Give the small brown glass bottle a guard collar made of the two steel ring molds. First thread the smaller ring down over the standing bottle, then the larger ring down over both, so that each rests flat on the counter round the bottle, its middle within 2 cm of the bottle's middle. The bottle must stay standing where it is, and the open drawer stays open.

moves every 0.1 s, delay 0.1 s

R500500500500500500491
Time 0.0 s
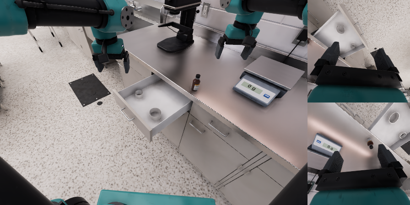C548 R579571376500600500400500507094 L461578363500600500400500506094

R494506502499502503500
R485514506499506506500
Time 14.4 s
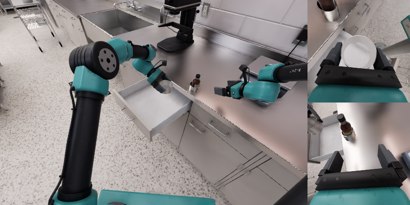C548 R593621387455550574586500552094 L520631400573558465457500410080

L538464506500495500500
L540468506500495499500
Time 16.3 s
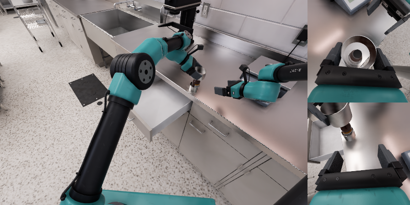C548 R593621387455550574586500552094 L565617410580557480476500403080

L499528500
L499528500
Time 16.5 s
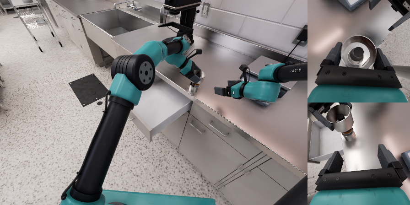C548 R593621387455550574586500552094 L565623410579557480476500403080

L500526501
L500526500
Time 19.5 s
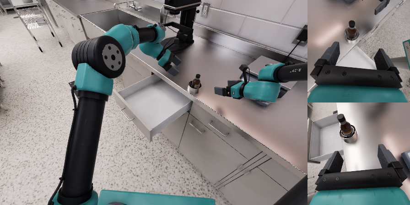C548 R593621387455550574586500552094 L533607410579557480476500403094

hold
hold
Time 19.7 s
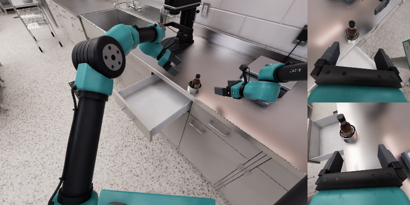C548 R593621387455550574586500552094 L533607410579557480476500403094

hold
hold
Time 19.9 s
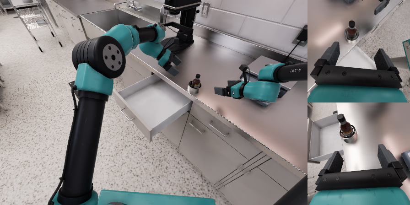C548 R593621387455550574586500552094 L533607410579557480476500403094

hold
hold
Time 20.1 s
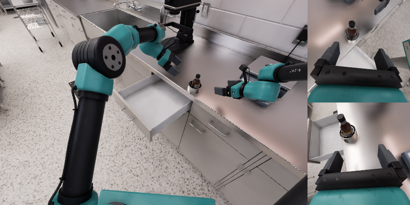C548 R593621387455550574586500552094 L533607410579557480476500403094

hold
hold
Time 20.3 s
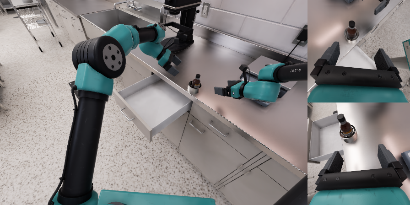C548 R593621387455550574586500552094 L533607410579557480476500403094

done
